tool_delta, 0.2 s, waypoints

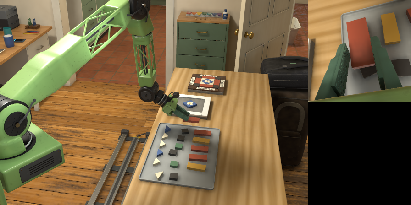R 161 970 1570, 81 56 -15, -18 0 -98, 33. Base. Camera 1886, -1 49 87, 100 1 0

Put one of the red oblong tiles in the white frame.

R493437493499500501496 B500500500
